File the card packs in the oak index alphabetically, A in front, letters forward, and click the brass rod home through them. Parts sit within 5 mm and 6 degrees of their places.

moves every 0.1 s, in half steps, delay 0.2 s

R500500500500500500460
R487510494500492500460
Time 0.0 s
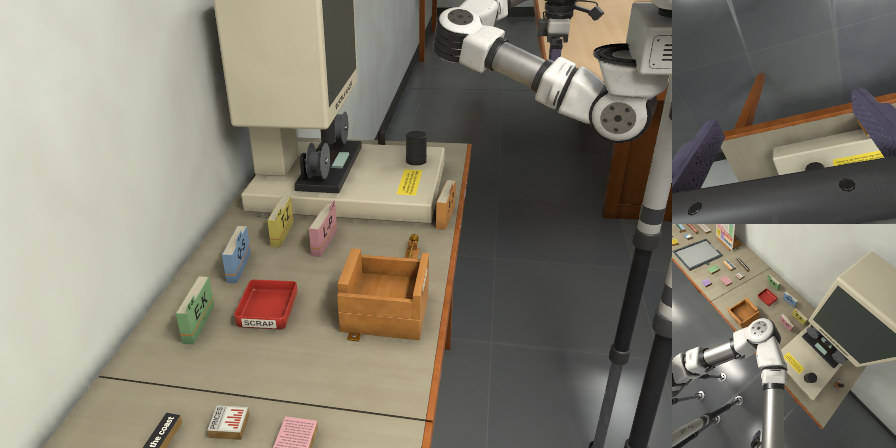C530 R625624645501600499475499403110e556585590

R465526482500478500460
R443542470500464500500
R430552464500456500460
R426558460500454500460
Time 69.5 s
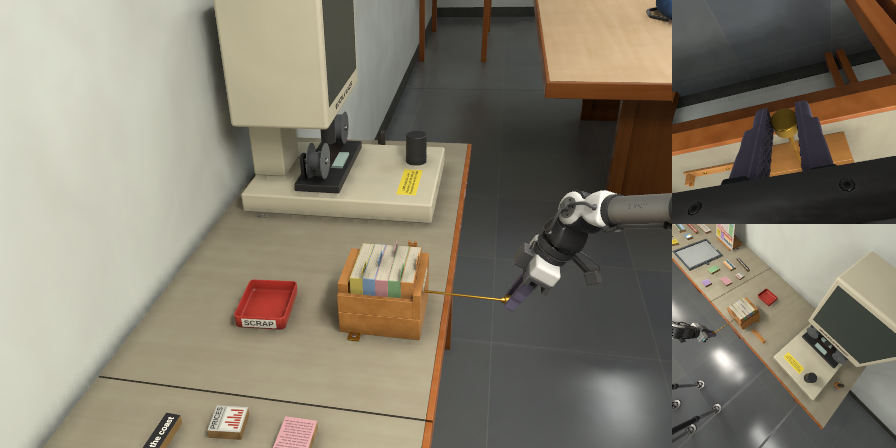C530 R570690498456589511477500403021e639596424

hold
R472500507
R444500514
R427500518
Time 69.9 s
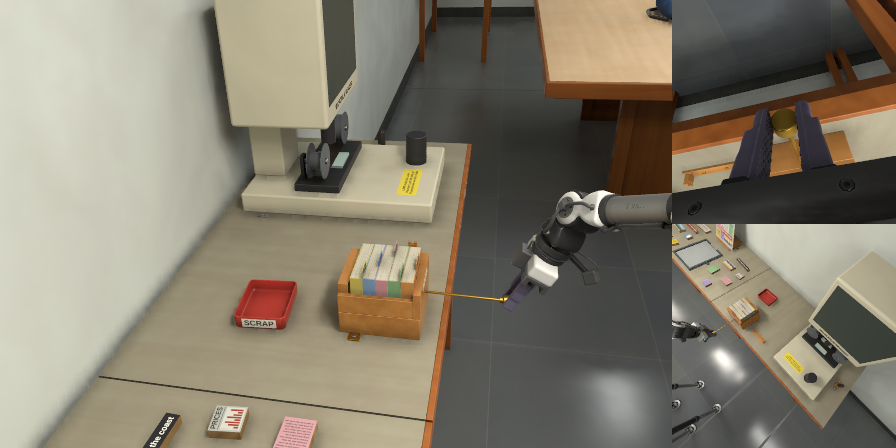C530 R569690499456589511477500403021e639596424

R422498518e448510528
R419498518e448512531
R419500518e448512534
R423500516e452508535
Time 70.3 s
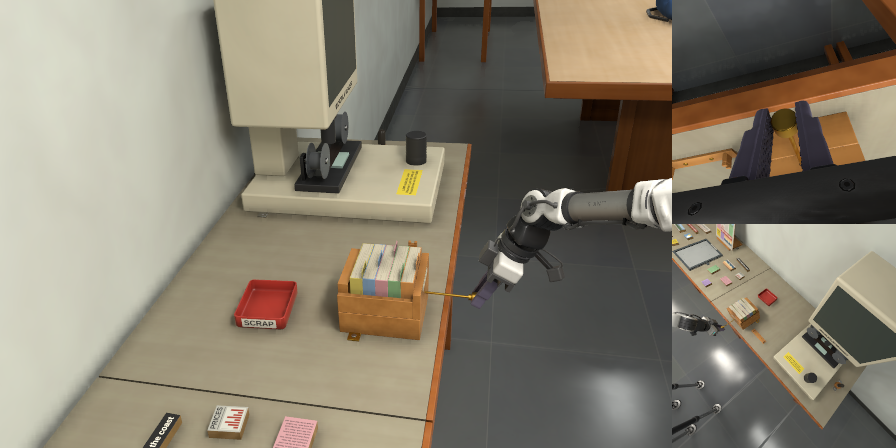C530 R551690503456589511477500403021e625598431

R429498516e458510532
R448500512
R465500509
R475500504
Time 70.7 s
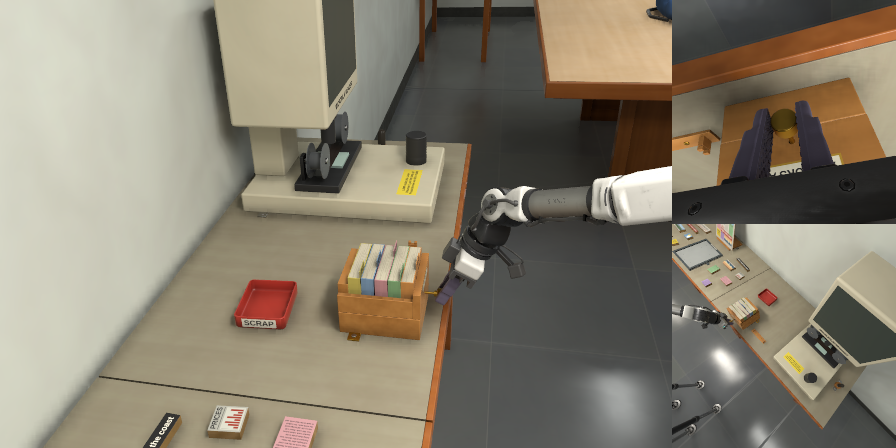C530 R537690506456589511476500403021e618599437

R480502504
R480502504
hold
hold
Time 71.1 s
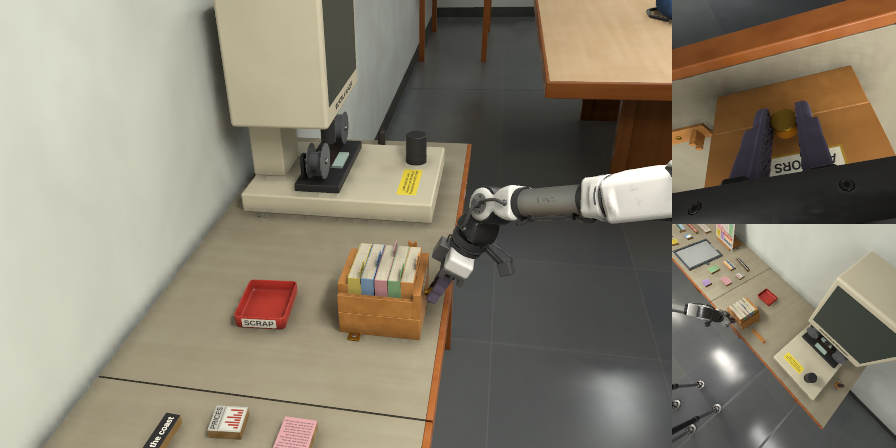C530 R534690507457590511477501403021e615600439

R494502500
R504500498
R506500500
R506500500
hold
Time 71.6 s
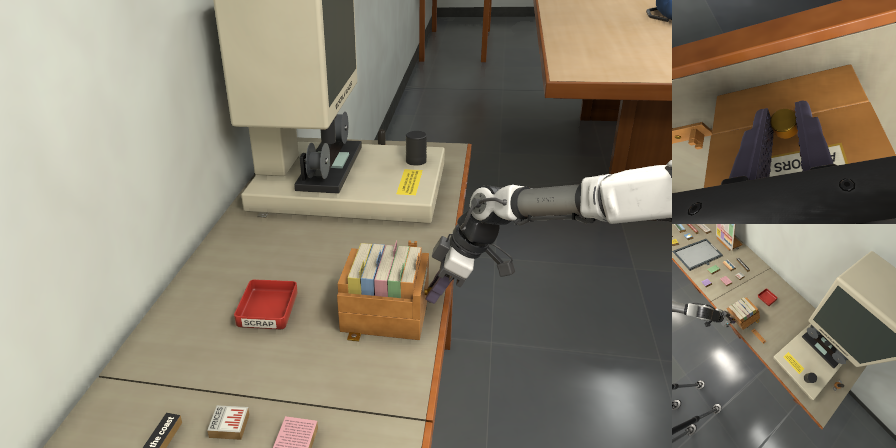C530 R534690507456589511477500403021e615600439

hold
R506500500499500499517
hold
hold
hold
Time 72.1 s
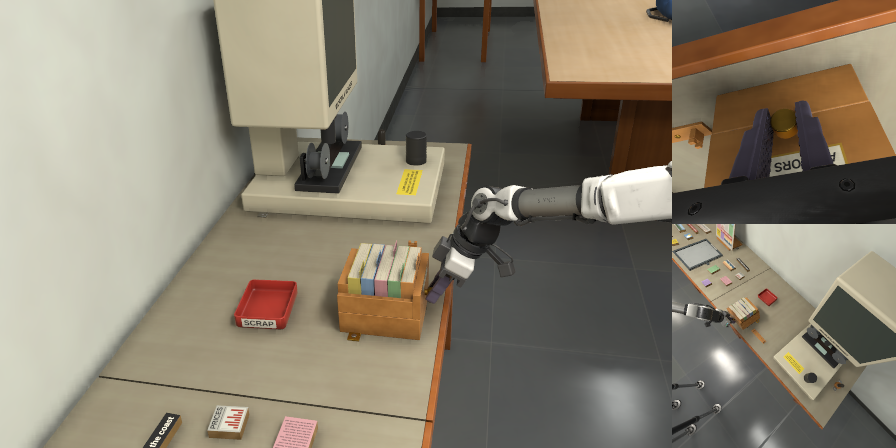C530 R534690507456589510477500403021e615600439

hold
hold
R511496497
R532490491
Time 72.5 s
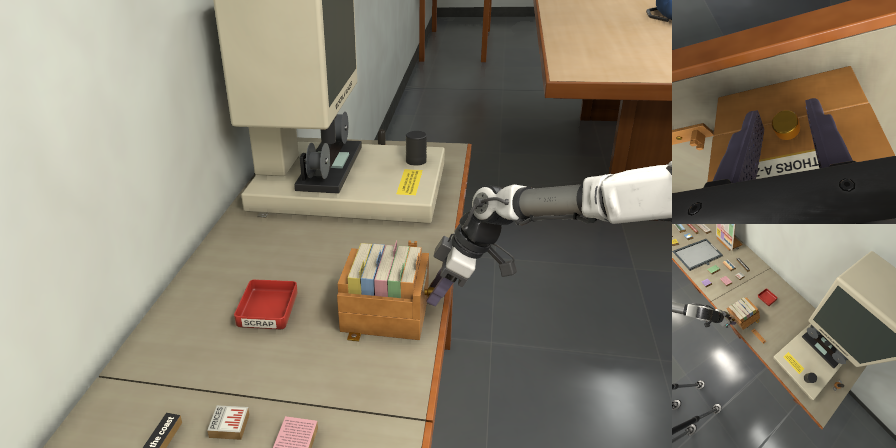C530 R535690507456589510477500403038e615600439

R548474489
R553452489
R546436488
R536430490
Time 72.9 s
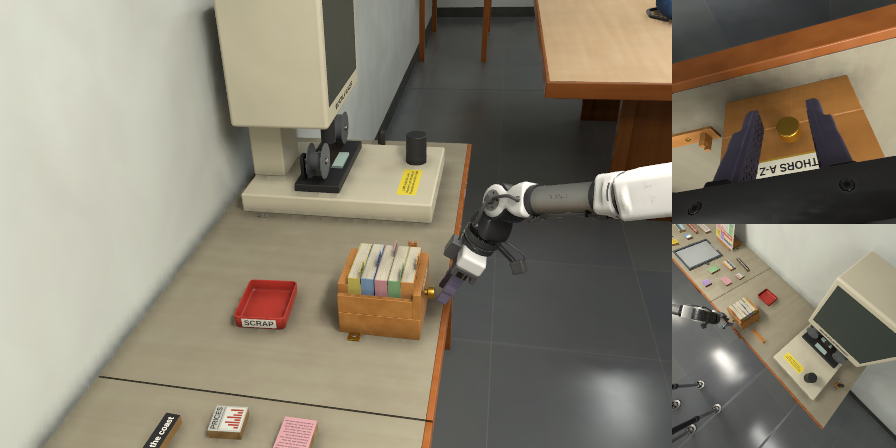C530 R541687505456589510477500403038e619597436

R528436493500500500500
R520452496e531478487
R511470497e519506485
Re508508491
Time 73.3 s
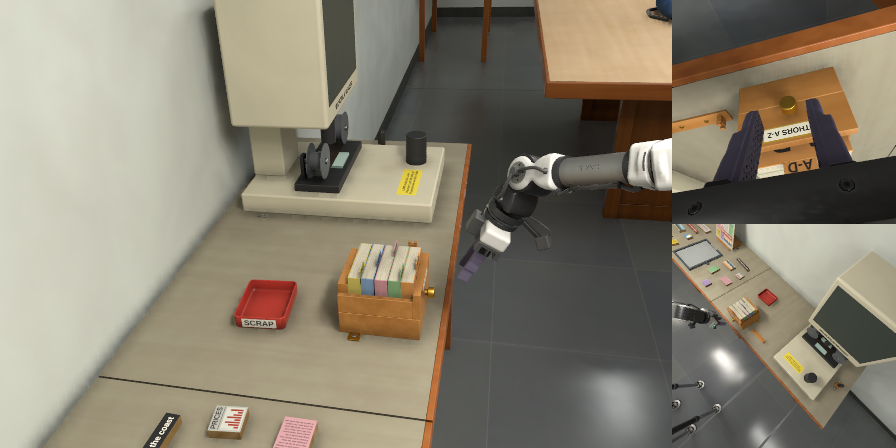C530 R550672503456589510477500403038e630585432

R500498500
hold
hold
hold
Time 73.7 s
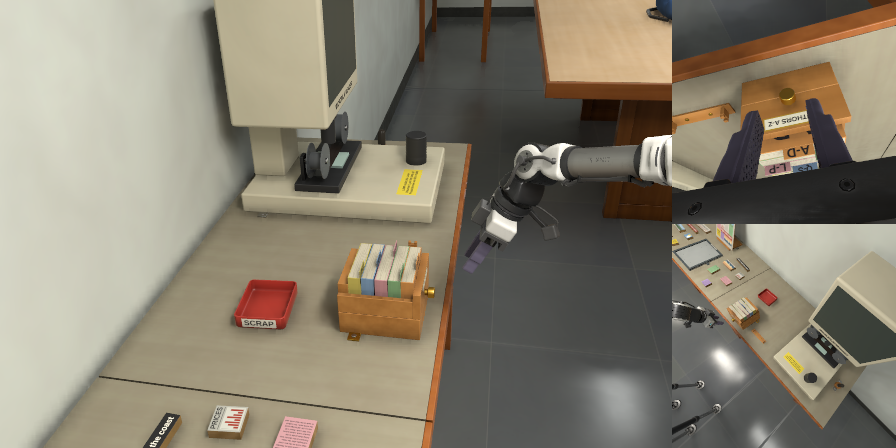C530 R551669503456589510477500403038e631586431

hold
hold
hold
hold
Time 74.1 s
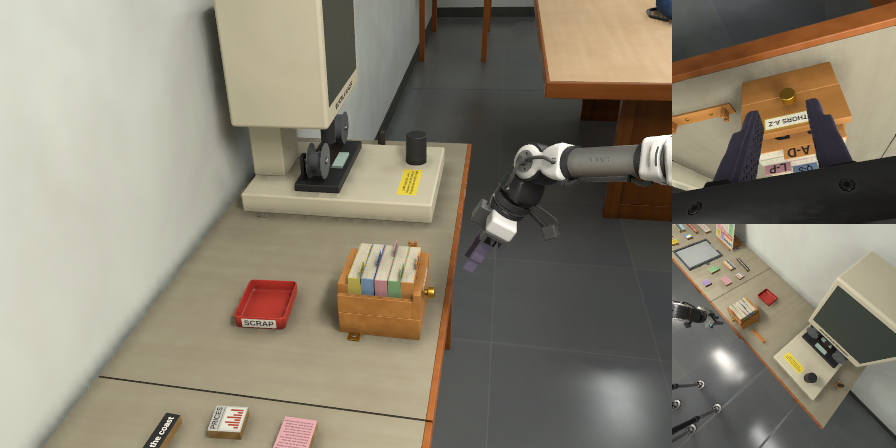C530 R551669503456589510477500403038e631586431

hold
hold
hold
hold
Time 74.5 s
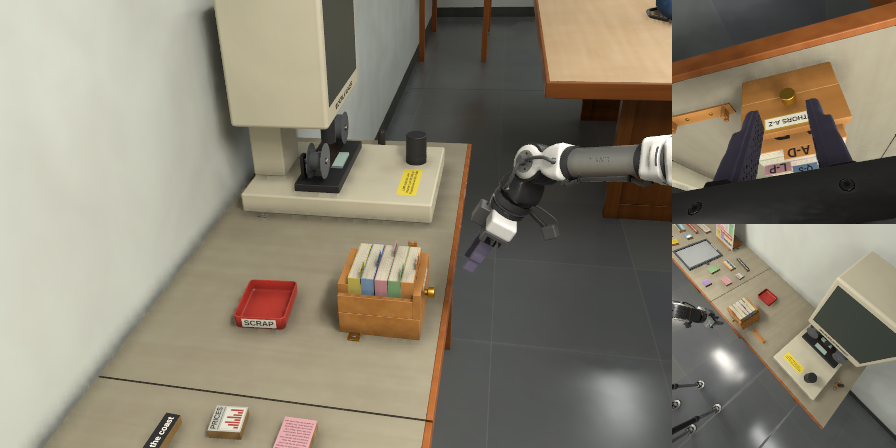C530 R551669503456589510477500403038e631586431

done
